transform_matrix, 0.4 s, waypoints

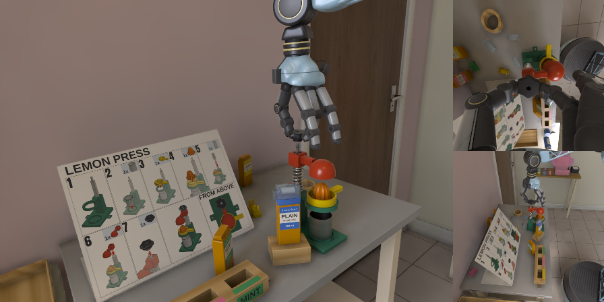R 728 58 272, 0 -1 -100, -97 -22 0, 38, tips 0 -31 175, 30 94 176, 0 30 178, -30 94 176. Base. Camera 80 383 456, 93 -21 -30, -24 -97 -8
matrix: 0.222 -0.975 0.002 0.728 -0.975 -0.222 -0.006 0.058 0.006 0.000 -1.000 0.272; gripper: 0.038; thumb: 0.000 -0.031 0.175; index: 0.030 0.094 0.176; middle: 0.000 0.030 0.178; ring: -0.030 0.094 0.176
base: 0.000 0.000 0.000

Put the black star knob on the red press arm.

matrix: 0.222 -0.975 -0.006 0.728 -0.975 -0.222 0.004 0.058 -0.005 0.005 -1.000 0.266; gripper: 0.023; thumb: 0.000 -0.009 0.167; index: 0.030 0.094 0.177; middle: 0.000 -0.005 0.163
